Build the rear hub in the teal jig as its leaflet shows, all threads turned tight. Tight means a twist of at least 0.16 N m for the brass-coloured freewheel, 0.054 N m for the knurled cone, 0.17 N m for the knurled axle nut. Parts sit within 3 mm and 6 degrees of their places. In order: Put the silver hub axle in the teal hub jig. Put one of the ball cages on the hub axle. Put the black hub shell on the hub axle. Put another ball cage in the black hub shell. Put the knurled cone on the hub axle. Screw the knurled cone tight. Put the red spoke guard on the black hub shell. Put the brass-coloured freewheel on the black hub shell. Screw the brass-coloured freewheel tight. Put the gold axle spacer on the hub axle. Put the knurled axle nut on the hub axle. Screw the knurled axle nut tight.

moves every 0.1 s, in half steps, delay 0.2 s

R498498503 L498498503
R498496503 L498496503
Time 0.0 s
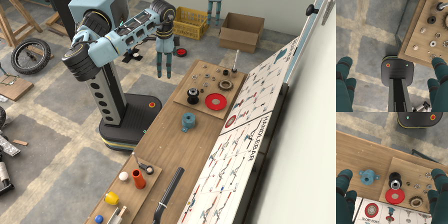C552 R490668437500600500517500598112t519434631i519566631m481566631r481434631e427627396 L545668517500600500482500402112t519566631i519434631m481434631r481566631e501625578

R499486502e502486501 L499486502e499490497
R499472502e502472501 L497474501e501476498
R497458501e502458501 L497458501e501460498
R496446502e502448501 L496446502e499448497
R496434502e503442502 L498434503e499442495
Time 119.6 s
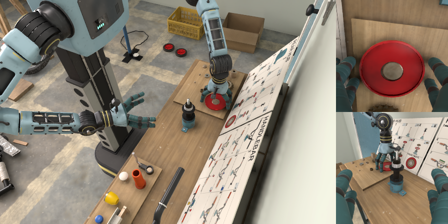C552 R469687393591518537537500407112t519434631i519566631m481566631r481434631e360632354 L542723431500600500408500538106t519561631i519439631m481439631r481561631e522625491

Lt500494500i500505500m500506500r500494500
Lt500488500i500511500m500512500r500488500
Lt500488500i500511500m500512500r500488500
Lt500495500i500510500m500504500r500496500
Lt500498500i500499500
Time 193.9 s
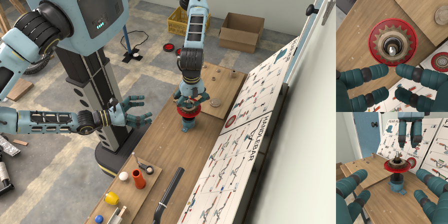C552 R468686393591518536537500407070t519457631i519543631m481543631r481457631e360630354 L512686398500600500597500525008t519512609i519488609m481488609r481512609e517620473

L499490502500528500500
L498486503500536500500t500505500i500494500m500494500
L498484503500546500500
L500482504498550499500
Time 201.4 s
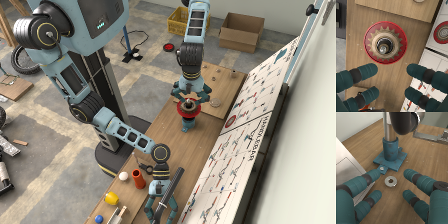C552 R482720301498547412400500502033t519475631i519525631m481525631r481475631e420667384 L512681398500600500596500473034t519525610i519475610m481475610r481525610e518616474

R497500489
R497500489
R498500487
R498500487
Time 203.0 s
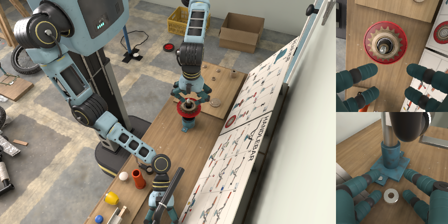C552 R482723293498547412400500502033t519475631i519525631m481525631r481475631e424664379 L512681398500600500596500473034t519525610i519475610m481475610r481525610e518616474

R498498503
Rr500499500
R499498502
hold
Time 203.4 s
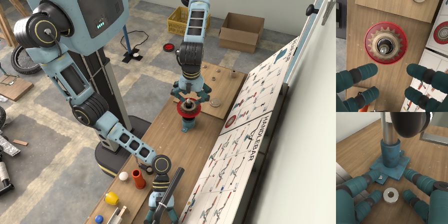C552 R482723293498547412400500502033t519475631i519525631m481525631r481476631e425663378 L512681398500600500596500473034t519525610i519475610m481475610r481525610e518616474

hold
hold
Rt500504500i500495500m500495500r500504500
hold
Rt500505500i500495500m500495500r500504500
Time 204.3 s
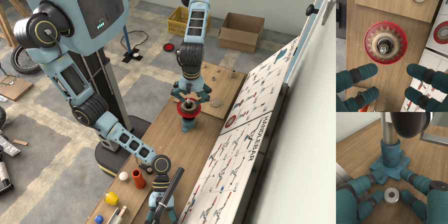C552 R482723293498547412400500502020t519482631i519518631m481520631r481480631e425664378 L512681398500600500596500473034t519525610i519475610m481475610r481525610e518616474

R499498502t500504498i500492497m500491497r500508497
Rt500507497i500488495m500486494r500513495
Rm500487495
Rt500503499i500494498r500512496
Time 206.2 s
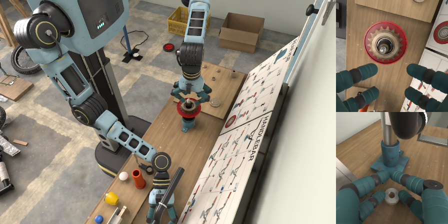C552 R482722295498547412400500503000t519490628i519505627m481517630r481482630e424665380 L512681398500600500596500473034t519525610i519475610m481475610r481525610e518616474

R506498552
R507498562
R511498567500498500500
R513498571500496500500
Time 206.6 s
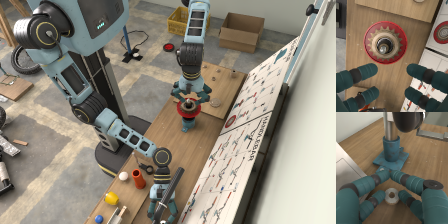C552 R483722299498547412400500503000t519490628i519505627m481517630r481482630e423666383 L512681398500600500596500473034t519525610i519475610m481475610r481525610e518616474

R521498578500492500500
R526498585500486500500
R532498594500480500500e480510537
R535498598500474500500
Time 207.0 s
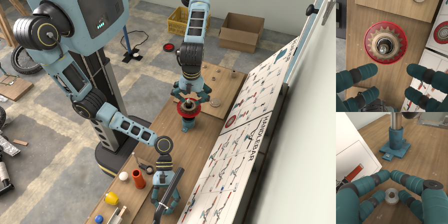C552 R486722312500547412400500500000t519490628i519505627m481517630r481482630e421668389 L512681398500600500596500473034t519525610i519475610m481475610r481525610e518616474

R535498598498468499500
R533500597498462499500
R528500596498456499500
R525498599500454500500
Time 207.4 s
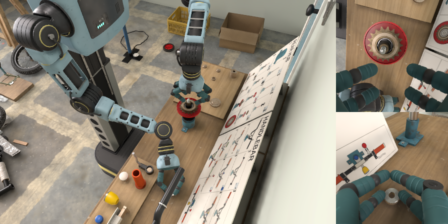C552 R491722326512547413401500487000t519490628i519505627m481517630r481482630e416670396 L512681398500600500596500473034t519525610i519475610m481475610r481525610e518616474

R517498599500454500500e439506517
R510498599500454500500e437504511
R503500600500454500500e433500506
R497500601498454499500e432498504
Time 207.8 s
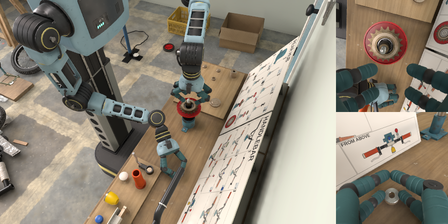C552 R497722345536547419408500460000t519490628i519505627m481517630r481482630e407671401 L512681398500600500596500473034t519525610i519475610m481475610r481525610e518616474

R489500600498454499500
R481500598500452500500
R472500597500452500500
R465500593500452500500
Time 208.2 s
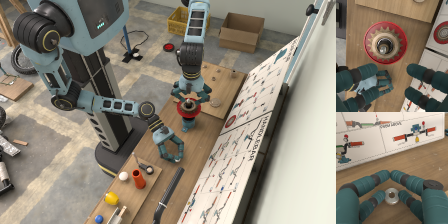C552 R497722362555547431422500437000t519490628i519505627m481517630r481482630e395671402 L512681398500600500596500473034t519525610i519475610m481475610r481525610e518616474

R459500587500454500500
R457500579500456500500
R456500574498460499500
R457500568499466497500
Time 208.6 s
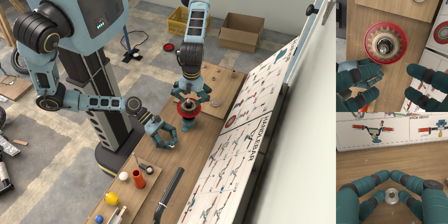C552 R491722377571547448441500419000t519490628i519505627m481517630r481482630e382669400 L512681398500600500596500473034t519525610i519475610m481475610r481525610e518616474

R462502556501472498500
R470500542500480500500
R480500525500486500500
hold
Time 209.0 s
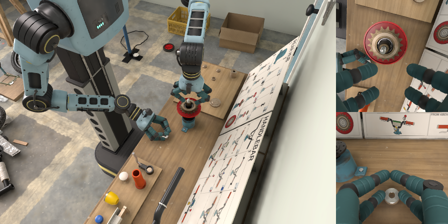C552 R485722388580547463458500409000t519490628i519505627m481517630r481482630e373665397 L512681398500600500596500473034t519525610i519475610m481475610r481525610e518616473

hold
hold
hold
R499500502
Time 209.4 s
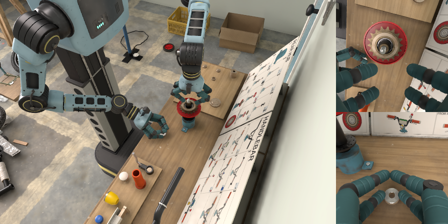C552 R483722391582547467462500407000t519490628i519505627m481517630r481482630e370663395 L512681398500600500596500473034t519525610i519475610m481475610r481525610e518616473

R499502502
R499506502
R499508502
R499508502
R499508502
R499508502
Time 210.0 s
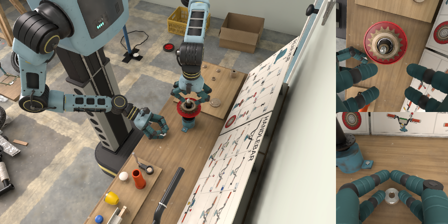C552 R483723391582547466462500407000t519490628i519505627m481517630r481482630e371664395 L512681398500600500596500473034t519525610i519475610m481475610r481525610e518616473

R499500502
hold
hold
hold
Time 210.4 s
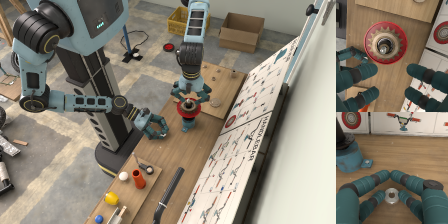C552 R483724391582546466462500407000t519490628i519505627m481517630r481482630e371664396 L512681398500600500596500473034t519525610i519475610m481475610r481525610e518616473

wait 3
R499498502t500498501i500503501m500491497r500509497
Rt500491502i500511503m500499499r500501499
Rt500485502i500520504m500508500r500493500
Rt500485502i500520504m500510501r500491501
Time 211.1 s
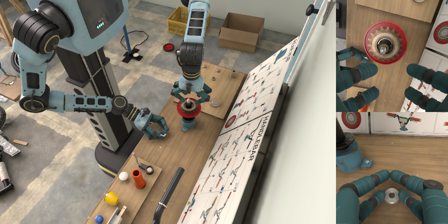C552 R483723391582547466462500407000t519490628i519505627m481517630r481482630e371664396 L512681398500600500596500473034t519525610i519475610m481475610r481525610e518616473

Ri500514502m500510501r500491501
Rm500506501r500495501
Rr500498500
Rm500501500
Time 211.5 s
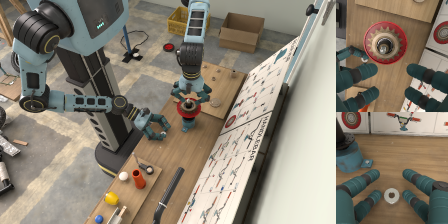C552 R483723391582547466462500407035t519474631i519525631m481526631r481474631e371664396 L512681398500600500596500473034t519525610i519475610m481475610r481525610e518616473

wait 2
R496488502
R491470504
R482454503
R476444502
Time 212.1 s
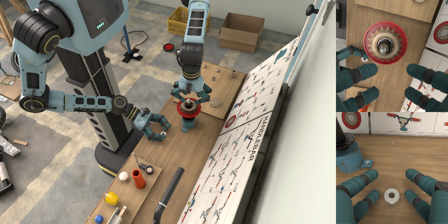C552 R483723391582547467462500407039t519472631i519528631m481528631r481472631e371664396 L512681398500600500596500473034t519525610i519475610m481475610r481525610e518616473

R469434498499496497500
R460424492497490493500
R449412483496484491500
R441402478496480488500
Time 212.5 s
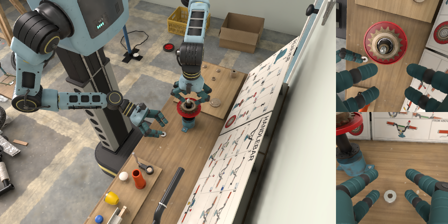C552 R479715391582547467463500407039t519472631i519528631m481528631r481472631e365660393 L512681398500600500596500473034t519525610i519475610m481475610r481525610e518616473

R435398468495478485500
R434398455495476485500
R445416455497476486500
R463442464498482492500
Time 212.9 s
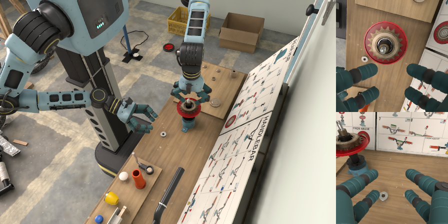C552 R470699387587542475472500404039t519472631i519528631m481528631r481472631e354648382 L512681398500600500596500473034t519525610i519475610m481475610r481525610e518616473

R478466475499488495500
R485478479498492496500
R483484478498492496500e499460471
R484484476498492496500e512448442
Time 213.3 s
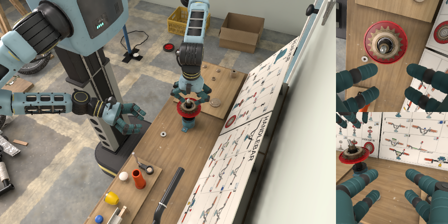C552 R463688380592537485484501401039t519472631i519528631m481528631r481472631e347632370 L512681398500600500596500473034t519525610i519475610m481475610r481525610e518616473

R485486479499492497500e559428382
R486484480499492497500
R484482476499492497500e705378311
R482478468499490497500e728374350 Le500498500
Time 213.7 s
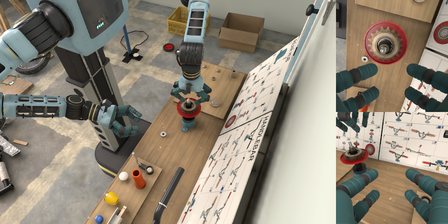C552 R460685376593535489489500401039t519472631i519528631m481528631r481472631e350623361 L512681398500600500596500473034t519525610i519475610m481475610r481525610e518616473

R480474460498490496500
R477472453496490495500e619410464
R472472453496490495500e562426490
R471474455496490495500e535438500
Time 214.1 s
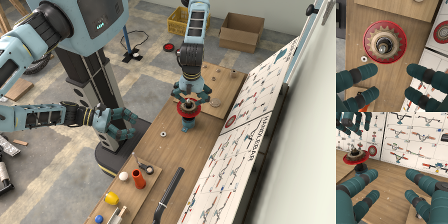C552 R458683372594534496495502400039t519472631i519528631m481528631r481472631e383603334 L512681397500600500596500473034t519525610i519475610m481475610r481525610e518616474

R476478462498492496500e519454504
R487486476e507472504
R496492488498498499500
hold
